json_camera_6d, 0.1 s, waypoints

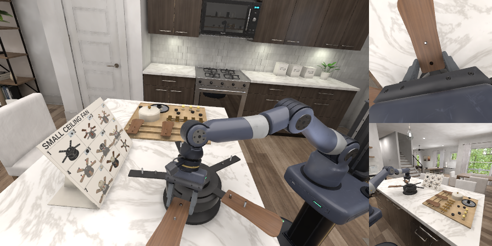R -13 247 548, -19 97 13, -94 -21 26, 59. Base. Camera 614, 7 -88 -47
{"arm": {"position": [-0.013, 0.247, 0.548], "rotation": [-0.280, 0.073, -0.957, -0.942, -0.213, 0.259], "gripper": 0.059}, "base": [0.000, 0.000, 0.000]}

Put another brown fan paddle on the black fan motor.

{"arm": {"position": [-0.013, 0.253, 0.551], "rotation": [-0.286, 0.070, -0.956, -0.940, -0.214, 0.266], "gripper": 0.051}, "base": [0.000, 0.000, 0.000]}
